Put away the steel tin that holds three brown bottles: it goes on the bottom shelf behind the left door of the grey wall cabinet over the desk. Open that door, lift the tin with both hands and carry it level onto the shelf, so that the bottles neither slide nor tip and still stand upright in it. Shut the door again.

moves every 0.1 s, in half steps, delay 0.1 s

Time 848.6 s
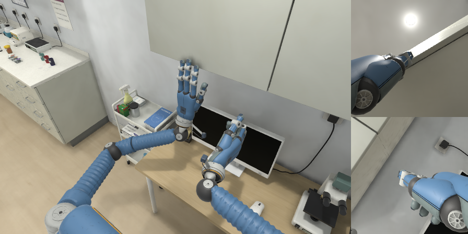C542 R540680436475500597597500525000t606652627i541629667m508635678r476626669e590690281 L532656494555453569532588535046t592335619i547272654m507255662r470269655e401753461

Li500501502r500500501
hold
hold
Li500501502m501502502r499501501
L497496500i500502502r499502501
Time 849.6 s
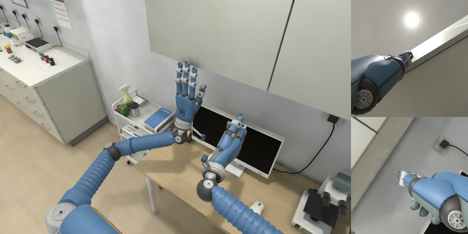C542 R540680436474500597597500526000t606652627i541629667m508635678r476626669e590690281 L529658489554453570533588533045t592335619i547272655m508257663r469270655e400754461

L440564432496522495500i500500499e439554499
L441574437498524497500i500499498
L443572443499524496500i501497496
L453558453499520496500i501496495
L466542466499514496500
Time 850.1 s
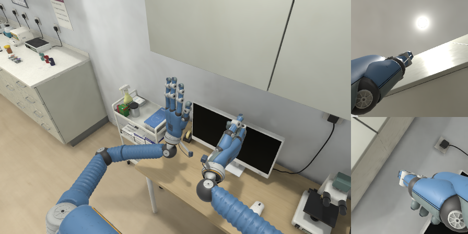C542 R540680436474500597597500526000t606652627i541629667m508635678r476626669e590690280 L518672475564454561541588524045t592335619i547272656m508256663r469269655e386765461

L481522479i500497496
Li500497496
hold
hold
hold
hold
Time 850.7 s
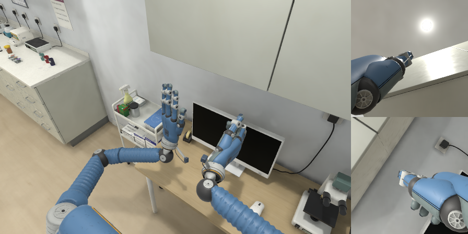C542 R540680436474500597597500526000t606652627i541629667m508635678r476626669e590690281 L515677471566453559543588522046t592335619i547271655m508256663r469269655e381768461

L496498498
hold
L496498498
hold
hold
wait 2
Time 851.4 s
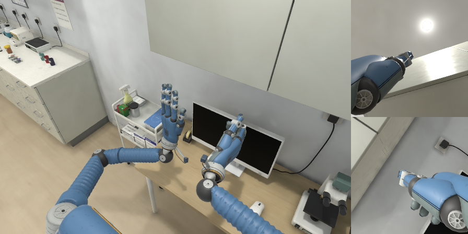C542 R540680436474500597597500526000t606652627i541629667m508635678r476626669e590690281 L514677471566453559543588522046t592335619i547271655m508256663r469269655e381768461

hold
hold
hold
hold
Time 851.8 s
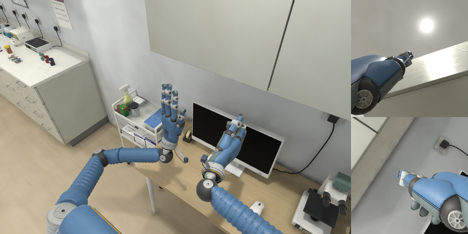C542 R540680436474500597597500526000t606652627i541629667m508635678r476626669e590690281 L514677471566453559543588522046t592335619i547271655m508256663r469269655e381768461

hold
hold
hold
hold
hold
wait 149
done
